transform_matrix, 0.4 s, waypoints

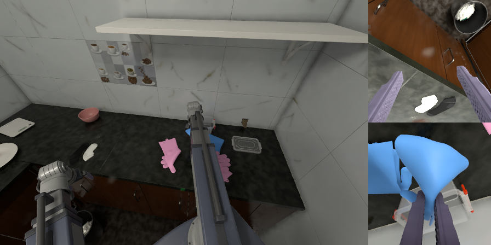R 562 -526 152, 20 -28 -94, 94 33 10, 12. L 580 169 152, 34 0 -94, 0 100 0, 80. Camera 28 -49 844, 60 -43 -67, -58 -81 0
right matrix: -0.285 0.938 0.197 0.562 0.899 0.333 -0.283 -0.526 -0.332 0.097 -0.938 0.152; gripper: 0.012
left matrix: -0.941 0.000 0.340 0.580 0.000 1.000 -0.002 0.169 -0.340 -0.002 -0.941 0.152; gripper: 0.080

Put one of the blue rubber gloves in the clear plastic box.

right matrix: 0.190 0.977 0.095 0.596 0.933 -0.150 -0.328 -0.584 -0.306 0.151 -0.940 0.152; gripper: 0.007
left matrix: -0.940 0.000 0.341 0.580 0.000 1.000 -0.002 0.169 -0.341 -0.002 -0.940 0.152
